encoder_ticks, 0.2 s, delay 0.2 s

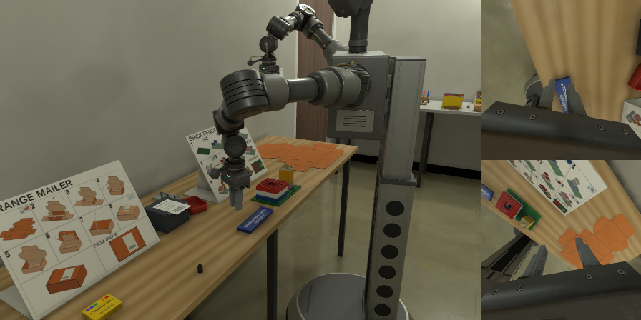R joints 137 35 -114 126 -71 33 138, 420 -237 399, 0 0 -100, 64 -77 0, 55. L joints 98 55 -124 123 -64 -10 22, 400 365 118, 0 0 -100, 74 -67 0, 23. Torso joints 764. Base. Camera 70 1379 633, 28 -91 -32, -96 -28 -3
3604,2444,746,3477,1237,2420,3624,55,3165,2672,643,3443,1315,1937,2296,23,764,0,0,2048

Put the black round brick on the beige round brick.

3604,2445,746,3476,1237,2420,3622,55,3152,2780,636,3271,1334,1988,2043,23,764,0,0,2048
